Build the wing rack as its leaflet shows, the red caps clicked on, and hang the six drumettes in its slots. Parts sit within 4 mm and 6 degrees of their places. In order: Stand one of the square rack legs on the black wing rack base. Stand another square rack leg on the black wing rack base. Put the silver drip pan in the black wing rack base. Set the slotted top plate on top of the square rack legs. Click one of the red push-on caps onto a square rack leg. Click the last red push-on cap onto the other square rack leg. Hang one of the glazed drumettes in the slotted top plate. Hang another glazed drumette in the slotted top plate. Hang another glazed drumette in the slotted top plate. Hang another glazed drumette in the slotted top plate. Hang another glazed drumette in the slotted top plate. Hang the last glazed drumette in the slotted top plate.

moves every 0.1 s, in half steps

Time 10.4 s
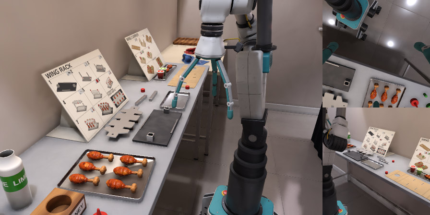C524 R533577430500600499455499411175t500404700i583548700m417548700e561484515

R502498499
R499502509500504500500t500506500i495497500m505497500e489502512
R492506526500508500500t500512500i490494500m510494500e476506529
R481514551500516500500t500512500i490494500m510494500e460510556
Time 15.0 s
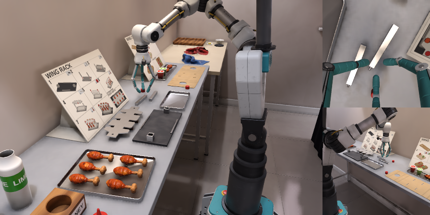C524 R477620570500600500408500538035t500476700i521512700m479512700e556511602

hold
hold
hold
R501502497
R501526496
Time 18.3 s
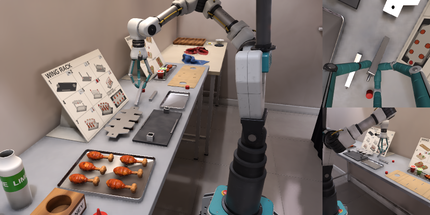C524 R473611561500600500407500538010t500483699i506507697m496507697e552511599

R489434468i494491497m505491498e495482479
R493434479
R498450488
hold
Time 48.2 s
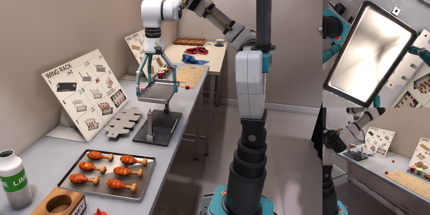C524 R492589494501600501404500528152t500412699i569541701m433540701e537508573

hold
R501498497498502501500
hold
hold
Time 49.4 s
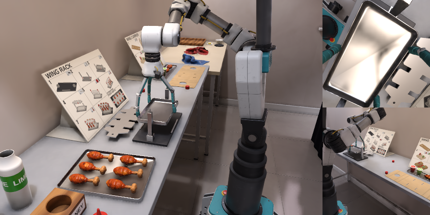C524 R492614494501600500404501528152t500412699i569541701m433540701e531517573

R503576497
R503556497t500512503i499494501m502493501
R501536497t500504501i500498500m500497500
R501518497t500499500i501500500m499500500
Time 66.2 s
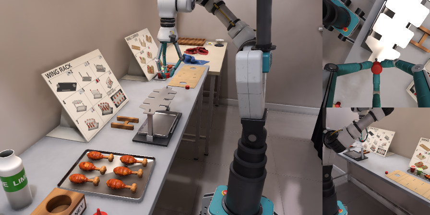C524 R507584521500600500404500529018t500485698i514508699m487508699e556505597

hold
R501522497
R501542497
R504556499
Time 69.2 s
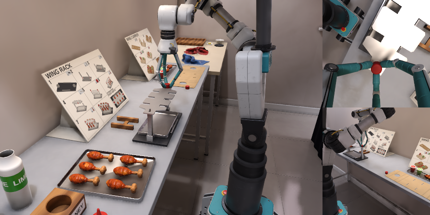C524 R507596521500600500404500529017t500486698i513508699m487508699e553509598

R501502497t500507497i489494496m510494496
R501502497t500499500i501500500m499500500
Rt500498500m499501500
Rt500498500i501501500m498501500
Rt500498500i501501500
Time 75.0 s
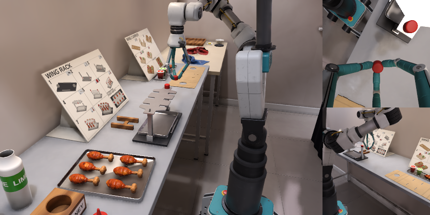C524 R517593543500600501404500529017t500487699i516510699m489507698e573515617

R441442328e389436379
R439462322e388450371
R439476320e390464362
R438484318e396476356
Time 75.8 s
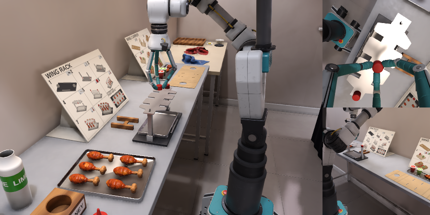C524 R497585486501600501404501529017t500487699i516510699m489507698e540502570

R445490333e445520345
R452492360e461520367
R468494401
R483494443
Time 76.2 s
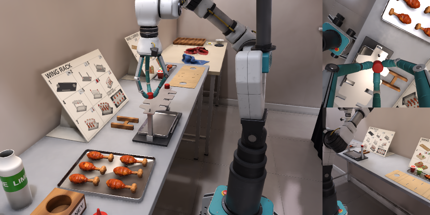C524 R489584465501600501404501529017t500487699i516510699m489507698e532505547

hold
hold
hold
hold
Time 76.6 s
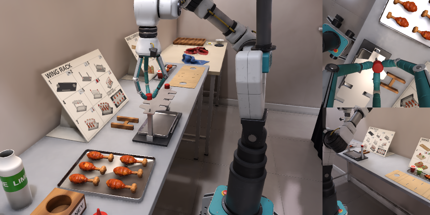C524 R489584463500600500404500529017t500487699i516510699m489507698e532505544

Rt501514495i478484490m516492494
hold
R503498501
hold
R503498501
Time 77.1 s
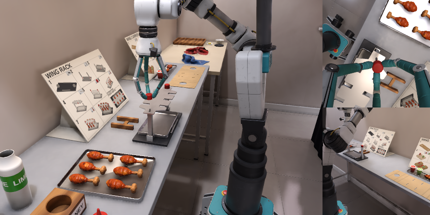C524 R489584463500600500404500529017t500486699i516510699m489507698e532505544

hold
hold
R504522501t501514495m515492494
R504542501t501514495
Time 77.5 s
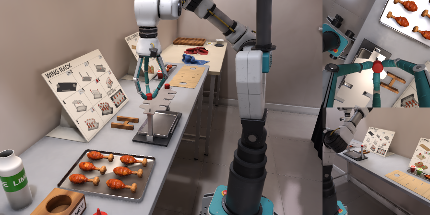C524 R489585464500600500404500529017t500486699i516510699m489507698e532505544

R504556501t501514496
R504552499t501514496
R504542499t501514495
R504530499t501515495m515493495
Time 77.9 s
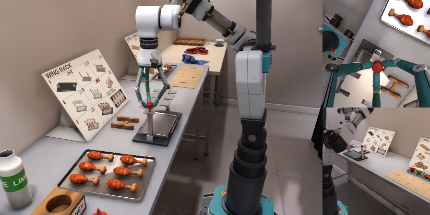C524 R489593464500600500404500529017t500486699i516510699m489507698e530508545

R502518499t501515495
Rt501515495i478484490
hold
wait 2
R502504499t501517494i473482487m518492493
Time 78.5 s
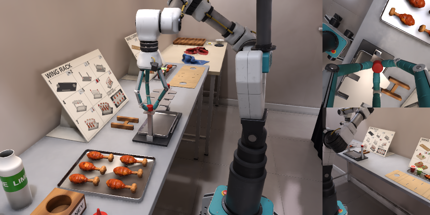C524 R489595464500600500404500529017t500486699i516510699m489507699e529509545

R502510499t501517494i473481487
R502516499t501517494i474482488
R502518499t501518494i475482488e497504499
Rt501517494
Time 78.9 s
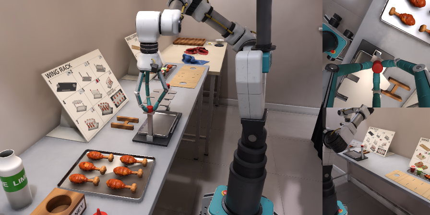C524 R489596464500600500404500529017t500486699i516510699m489507699e529510545

R502512499t501517494
Rt501517494
Rt501517494
Rt501517494
Rt501517494
R504508499t501517494
R504502499t501517494
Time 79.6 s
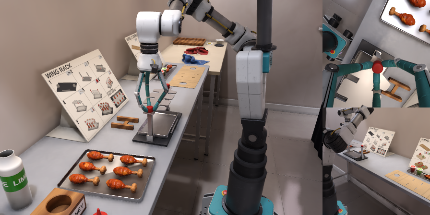C524 R489597464500600500404500529017t500486699i516510699m489507699e529509545

R504496499t501517494
R501490497t501517494
R501488497t501517494
Rt501517494
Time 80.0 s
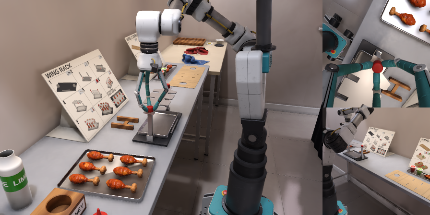C524 R489596464500600500404500529017t500486699i516510699m489507699e529509545

Rt501517494
Rt501517494
Rt501517494
Rt501517494
Rt501521492i467477482m523489490
R502500499t501530487i457471474m534483482
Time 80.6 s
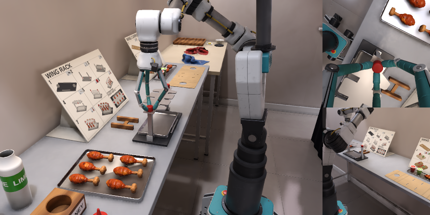C524 R489595464500600500404500529017t500487699i515510699m489507699e530509545

R502502499t501523491i465477482m527486488
Rt500508498i488492496m509495497
R502502499t500499500i501500500m499501500
Rt500498500i501500500m499501500
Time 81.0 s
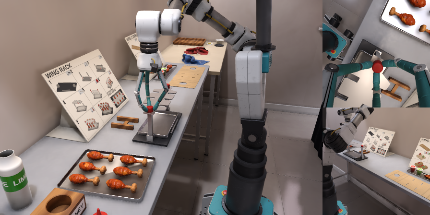C524 R489596464500600500404500529020t500485699i517511699m488508699e529509545

Rt500498500i502501500m498501500
Rt500498500m498501500
R502494499t500494500i505502500m494504500
R502464499t500490500i507504500m490505500
R502436499i505503500
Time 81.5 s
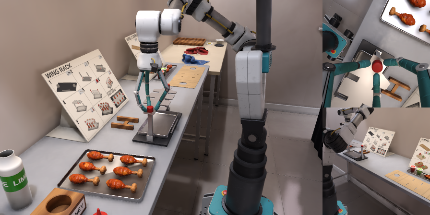C524 R489595464500600500404500529034t500477699i522513699m481511699e529509545

R502438499i502501500
R503460497
hold
R501494497
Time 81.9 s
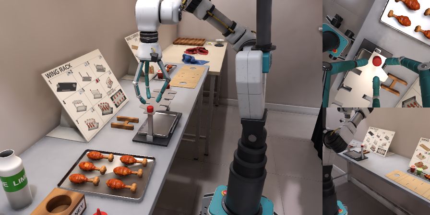C524 R489588464500600500404500529042t500473699i524514699m477513699e531507545

hold
hold
B499502500
B497509500
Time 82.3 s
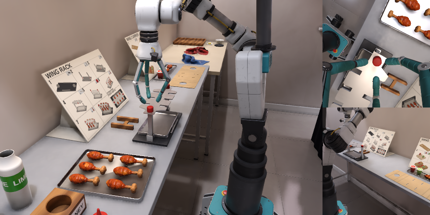C524 R489587464500600500404500529042t500473699i524514699m477513699e531507545

B494519500
B490530500
B487540500
B484549500
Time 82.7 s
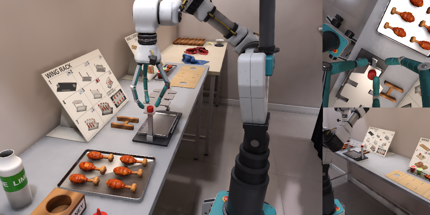C524 R488587450500600500404500529042t500473699i524514699m477513699e529507532

B481556500
B479561500
B478564501
B478566501
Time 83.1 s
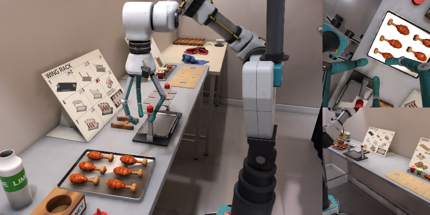C524 R484588423500600500404500529042t500473699i524514699m477513699e525507507

B477568500
B477568500
B478565500
B479561501
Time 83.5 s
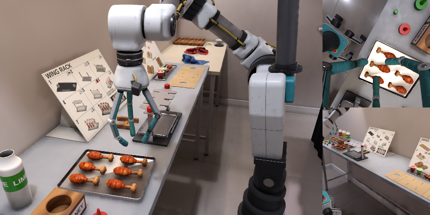C524 R480587394500600500404500529042t500473699i524514699m477513699e522507479

B481556500
B483549500
B487540500
B490531501
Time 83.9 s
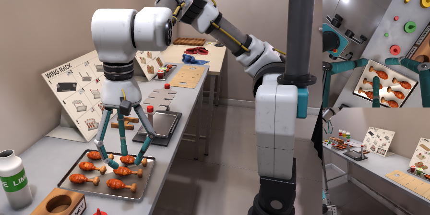C524 R477588374500600501404500529042t500473699i524514699m477513699e519507458

B493521500
B496510500
hold
hold
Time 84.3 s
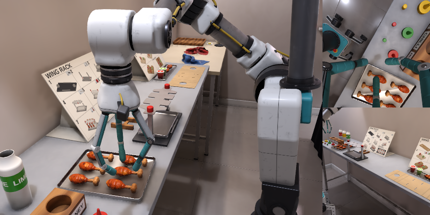C524 R477587370500600500404500529042t500473699i524514699m477513699e518507453

hold
hold
hold
hold
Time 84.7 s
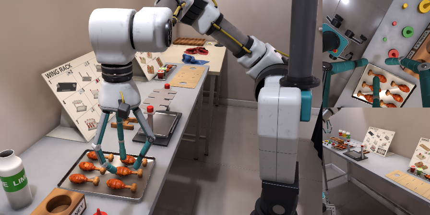C524 R477587371500600500404500529042t500473699i524514699m477513699e518507452

hold
hold
hold
R502536531498498494500i499499500
R502576563496498489500
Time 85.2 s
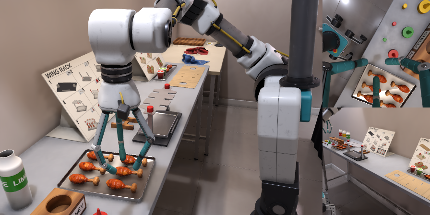C524 R477588371500600500404500529041t500473699i524514699m477513699e518507453

R502610592494496483500
R502622605493496479500e473568596
R504624604495494479500
R504618598495496480500
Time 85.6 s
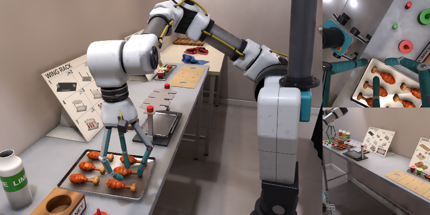C524 R477606386511599497404511526041t500473699i523513699m477513699e514517467

R503586571497496486500
R503548541
hold
hold
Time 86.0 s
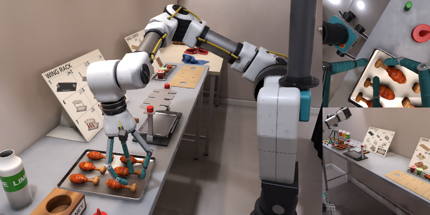C524 R478617396517598495405518524041t500473699i523513699m477513699e512524475

hold
hold
hold
R501498496
R500498494
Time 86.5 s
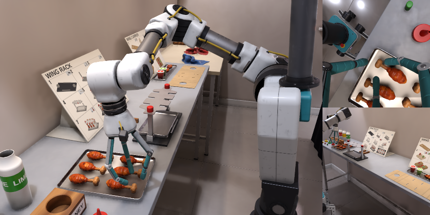C524 R478617395517598496405517524041t500473699i523513699m477513699e512524475

hold
hold
hold
hold
R504526501500502500500
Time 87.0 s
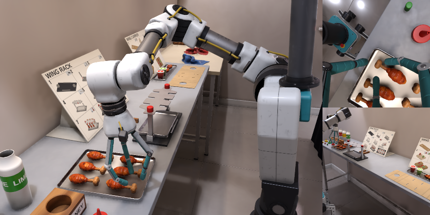C524 R478617395517598496405517524041t500473699i523513699m477513699e512524474

R509552501500504500500
R513566502e491524505
R512556498t500502500i498499500m502499500
R508536497t500507500i496498500m504498500
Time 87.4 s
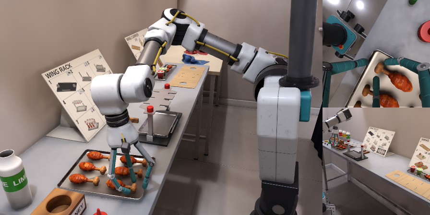C524 R479626395517598495405517526038t500475699i522513699m478513699e511527475

Rt500504500i496498500
Rt500504500i496498500m504498500
Rt500504500i496497500m504498500
hold
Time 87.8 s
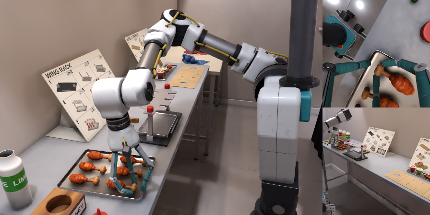C524 R480628395517598495405517526027t500481699i518510700m482510699e510528475

R501496497t500501500i497498499m502499499
R496486499t500499500m502499499
R488468502
R474446505
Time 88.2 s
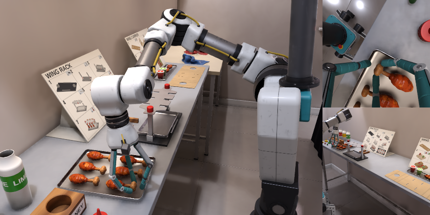C524 R479625396517598495405517526026t500481699i517509699m482510699e511527475

R463430508
R449424511501500502500
R445418512501500504500e508478491
R453406512504500513500e520454491
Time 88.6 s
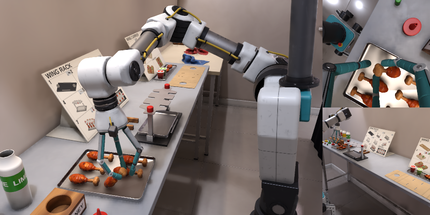C524 R471614398516599495405516526026t500481699i517509699m482510699e512525475

R467390507506500523500
R480394503508500529500
R490410501506500525500
R494442500506500517500
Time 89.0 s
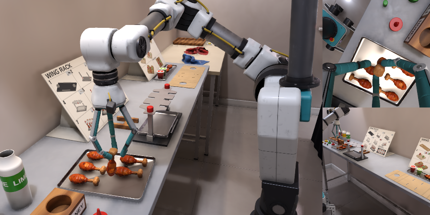C524 R466598399502600499404502526026t500481699i517509699m482510699e517515474

hold
hold
hold
hold
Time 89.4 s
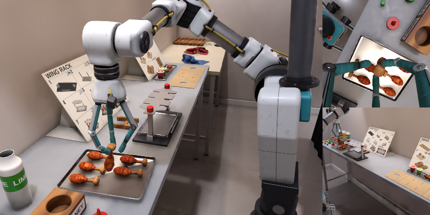C524 R466596399500600500404500526026t500481699i517509699m482510699e518512474

hold
hold
hold
hold
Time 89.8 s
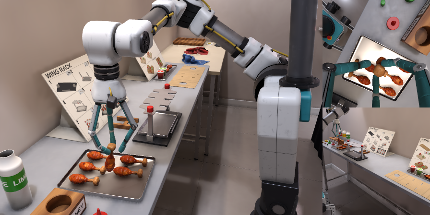C524 R466596399500600500404500526026t500481699i517509699m482510699e518512474

hold
hold
hold
hold
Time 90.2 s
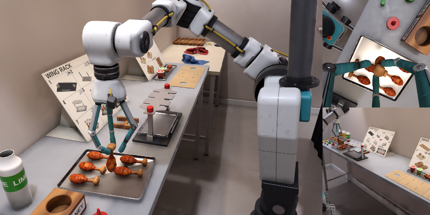C524 R466596399500600500404500526026t500481699i517509699m482510699e518512474

hold
hold
hold
hold
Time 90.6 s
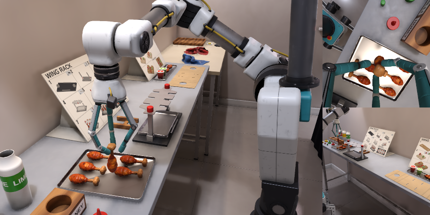C524 R466596399500600500404500526026t500481699i517509699m482510699e518512474

hold
hold
hold
hold
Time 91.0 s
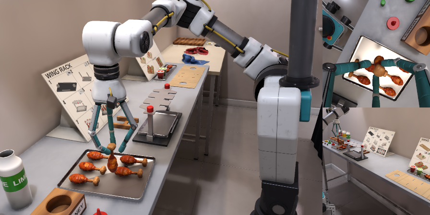C524 R466596399500600500404500526026t500481699i517509699m482510699e518512474

hold
R503498520500502500500t500501499i497499499m504499499
R504496549500504500500t500502499
R505496591500508500500t500503499i495498499m505498499e531496572
